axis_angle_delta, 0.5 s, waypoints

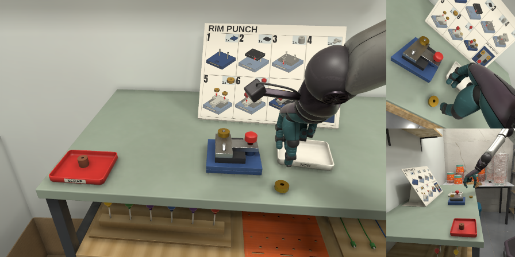R 582 224 100, 1 0 -100, 99 14 1, 41, tips 15 19 125, 24 75 125, 6 75 125, -10 40 66, -21 40 59. Camera 57 288 444, 84 21 -50, 24 -97 -1

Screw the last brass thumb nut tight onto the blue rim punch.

position: -0.6 -0.6 -4.5; rotation: 0.05 0.44 0.90 1.4; thumb: 0.0 0.0 0.0; index: 0.0 0.1 -0.1; middle: 0.0 0.1 0.0; ring: 0.0 0.0 0.0; little: 0.0 0.0 0.0
